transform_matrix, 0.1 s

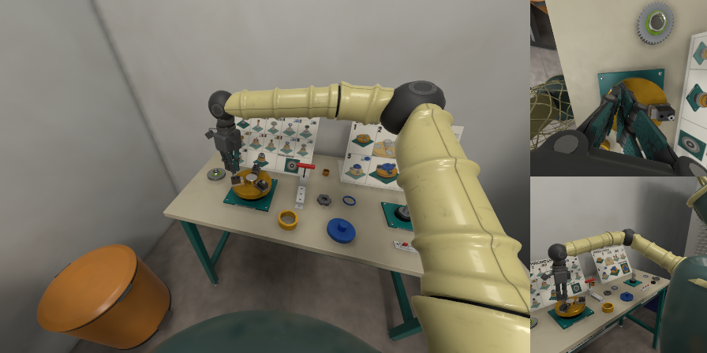R 684 150 157, 0 0 -100, 83 -56 0, 6. Base. Camera 136 3 567, 77 3 -64, 3 -100 0
matrix: 0.555 0.832 0.004 0.684 0.832 -0.555 0.002 0.150 0.004 0.002 -1.000 0.157; gripper: 0.006
base: 0.000 0.000 0.000

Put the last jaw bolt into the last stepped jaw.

matrix: 0.556 0.831 0.004 0.685 0.831 -0.556 0.002 0.150 0.004 0.002 -1.000 0.155; gripper: 0.000
